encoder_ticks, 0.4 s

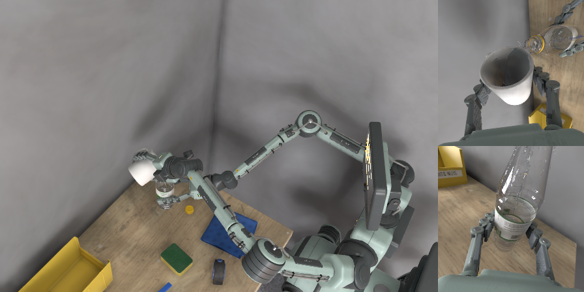R joints 103 -2 -119 74 23 -32 -77, 746 229 68, 78 53 -34, 56 -83 0, 60. L joints -42 140 45 81 104 -42 126, 773 277 240, 75 -9 -65, -66 -6 -75, 77. Torso joints 248. Camera 139 961 1402, 32 -58 -75, -84 -55 7
3225,2026,696,2893,2308,1688,1167,60,1569,3637,2560,2967,3236,1576,3487,77,248

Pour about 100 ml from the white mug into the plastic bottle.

3225,2026,695,2894,2308,1687,1167,57,1573,3641,2558,2967,3232,1572,3479,68,248
